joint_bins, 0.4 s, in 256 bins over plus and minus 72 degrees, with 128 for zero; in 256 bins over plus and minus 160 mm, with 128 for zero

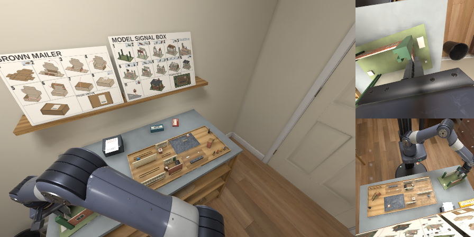R joints -49 60 58 0 61 -142, 441 441 68, 0 0 -100, -18 98 0, 3. Torso joints 516. Base. Camera 16 112 755, 68 -39 -62, -50 -87 0

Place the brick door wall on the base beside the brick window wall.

128 128 128 128 128 128 30 128 128 128 128
